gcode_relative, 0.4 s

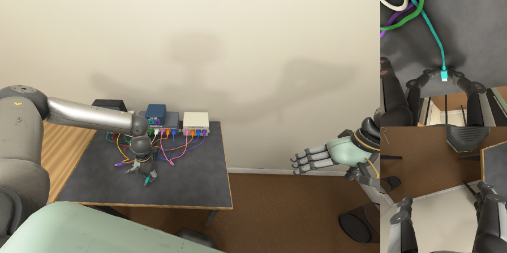R 424 -331 275, 0 0 -100, 0 100 0, 126, tips 0 -75 145, 23 74 147, 0 74 147, -23 74 147. L 345 289 19, -19 2 -98, -15 -99 0, 12, tips 0 17 145, 23 -102 130, 0 -13 147, -23 -102 129. Base. Camera 129 19 701, 64 17 -75, 25 -97 0

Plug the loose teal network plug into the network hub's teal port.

T1 G91 G1 X0.1 Y0.8 Z0.2
T2 G91 G1 X24.0 Y-14.5 Z41.1 A-0.3 B0.2 C20.6 S0.0
T2 M100 (thumb) 0.0 -12.9 -4.2
T2 M100 (index) 0.0 10.8 7.9
T2 M100 (middle) 0.0 15.8 -6.9
T2 M100 (ring) 0.0 7.8 6.8
